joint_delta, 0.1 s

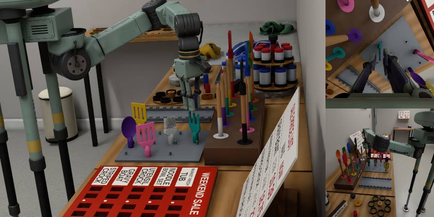R joints -37 109 83 111 70 89 -28, 644 -164 137, 0 0 -100, -73 -69 0, 18. Torso joints 616. Base. Camera 757 -1766 655, -12 94 -31, 99 10 -8

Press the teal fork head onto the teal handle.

R500499500499500500501500 B500500500
